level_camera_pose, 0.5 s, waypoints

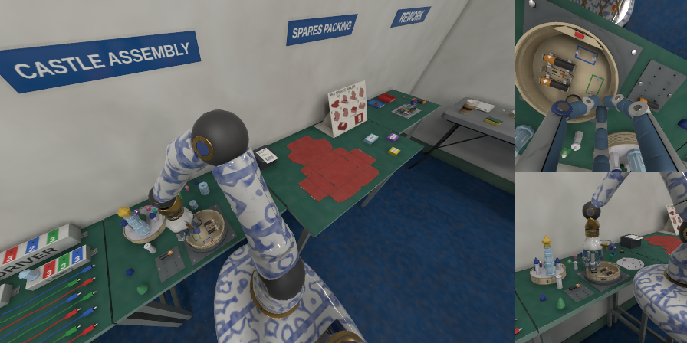R -278 670 292, 0 100 0, -89 0 -46, 6, tips 0 -11 147, 9 6 146, -9 6 146. Base. Camera 739, 0 73 68, 100 0 0
R431668323500600500411500454006t500500500i500500500m500500500 B500500500

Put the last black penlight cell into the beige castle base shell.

R422666314500600500479500402004t500501500i499499500m501500500
